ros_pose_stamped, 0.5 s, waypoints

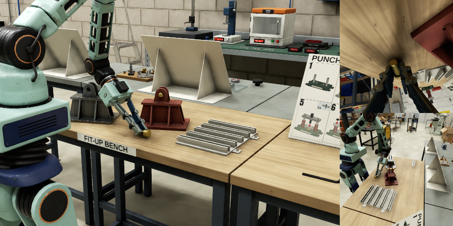R 376 -123 27, -9 -73 -68, 99 -11 -1, 15. Base. Camera -620 -918 470, 79 53 -29, 56 -83 1
pose: {position: {x: 0.3763, y: -0.1231, z: 0.0270}, orientation: {x: 0.682, y: 0.611, z: -0.302, w: 0.264}}
gripper: {position: 0.0150}
base: {forward: 0.0000, left: 0.0000, turn_left: 0.000}

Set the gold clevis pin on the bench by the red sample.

pose: {position: {x: 0.3763, y: -0.1231, z: 0.0207}, orientation: {x: 0.682, y: 0.611, z: -0.302, w: 0.265}}
gripper: {position: 0.0000}
